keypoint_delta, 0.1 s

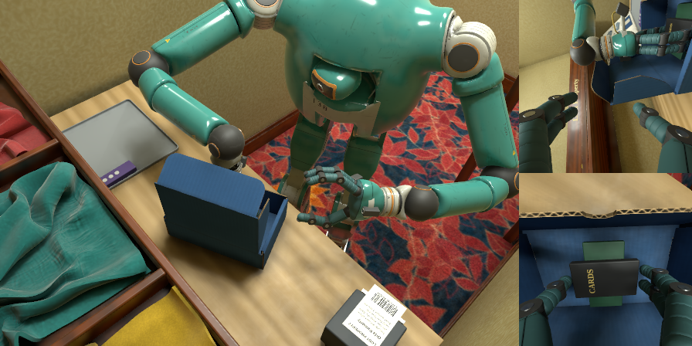R -50 866 576, 0 100 -7, 94 -2 -35, 95, tips 0 -57 146, 12 56 147, -12 56 147. L 115 693 502, -99 -12 -5, -10 95 -31, 78, tips 0 48 145, 12 -47 147, -12 -48 147. Base. Camera 1669, 2 77 63, 100 -2 0

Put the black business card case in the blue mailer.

R500500500491500503509499496t500494500i500505500m500505500 L500500500500504499500496501t500500500i500500500m500500499 B500500500
